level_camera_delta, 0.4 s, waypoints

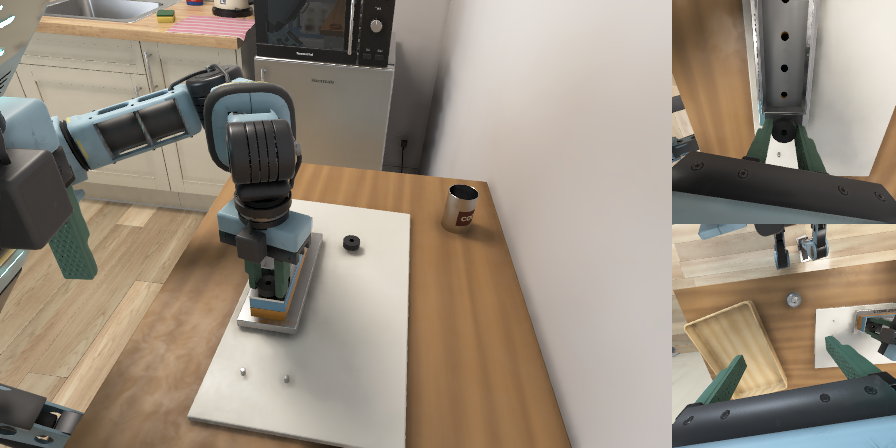R -169 210 162, 0 100 0, 0 0 100, 110. L -74 441 441, 0 100 0, 93 0 -36, 31. Base. Camera 529, 3 60 80, 100 -5 0

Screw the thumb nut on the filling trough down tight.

R500500500 L500500500500534500510 B500500500
